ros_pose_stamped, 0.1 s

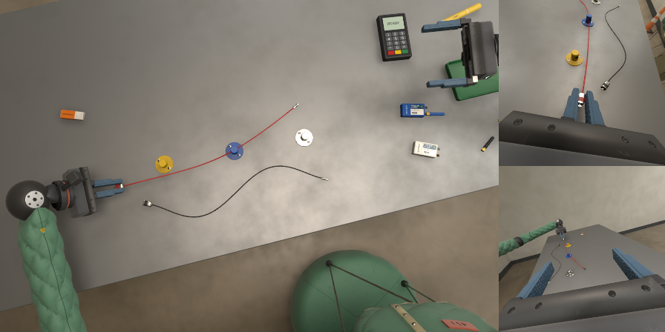R 741 -2 1106, 4 99 -13, 100 -3 4, 110. L 544 736 898, 14 -73 -67, -98 -18 -1, 13. Camera 425 409 1951, 13 -1 -99, -9 -100 0
right_pose: {position: {x: 0.7412, y: -0.0024, z: 1.1056}, orientation: {x: -0.532, y: -0.533, z: -0.483, w: 0.446}}
right_gripper: {position: 0.1100}
left_pose: {position: {x: 0.5440, y: 0.7356, z: 0.8982}, orientation: {x: 0.703, y: -0.585, z: 0.313, w: 0.255}}
left_gripper: {position: 0.0127}

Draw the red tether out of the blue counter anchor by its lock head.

right_pose: {position: {x: 0.7408, y: -0.0029, z: 1.1057}, orientation: {x: -0.532, y: -0.533, z: -0.483, w: 0.446}}
left_pose: {position: {x: 0.5093, y: 0.7263, z: 0.9086}, orientation: {x: 0.738, y: -0.537, z: 0.334, w: 0.237}}
left_gripper: {position: 0.0003}
